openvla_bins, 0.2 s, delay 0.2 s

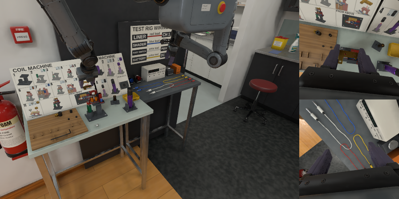R 146 -302 1343, -21 77 60, -17 -63 76, 94. L -343 -84 947, -32 52 79, 83 -25 50, 47. Base. Camera 1523, 5 -86 -51

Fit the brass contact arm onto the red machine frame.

128 128 128 128 128 128 255 130 132 135 128 129 129 100 128 128 128
